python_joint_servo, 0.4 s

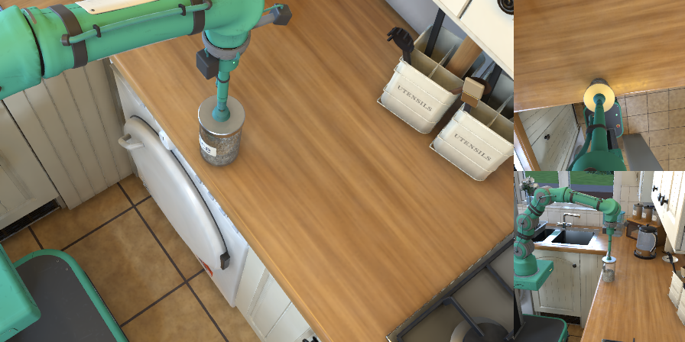R joints 5 19 11 73 -28 93 -32, 635 -46 147, 0 0 -100, 0 -100 0, 0. Torso joints 511. Camera 318 -446 1025, 31 28 -91, 80 -59 9
arm.servo_j([0.080, 0.327, 0.184, 1.271, -0.485, 1.625, -0.566])
arm.gripper.move(0.000)
torso.move(0.511)

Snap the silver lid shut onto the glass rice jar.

arm.servo_j([0.081, 0.327, 0.198, 1.282, -0.472, 1.592, -0.552])
